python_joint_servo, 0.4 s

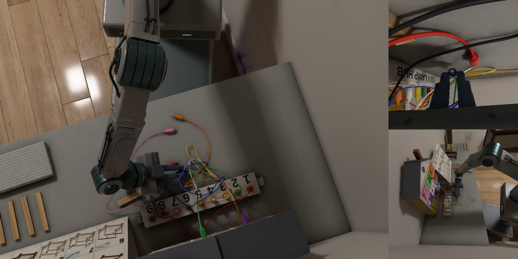R joints -9 60 -23 90 71 83 25, 579 112 29, -17 80 -58, -98 -21 -1, 10. Torso joints 488. Camera 726 166 1309, -21 -1 -98, -3 100 -1
arm.servo_j([-0.153, 1.046, -0.401, 1.576, 1.239, 1.449, 0.445])
arm.gripper.move(0.010)
torso.move(0.488)

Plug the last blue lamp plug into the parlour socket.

arm.servo_j([-0.077, 0.993, -0.435, 1.676, 1.162, 1.487, 0.348])
arm.gripper.move(0.000)
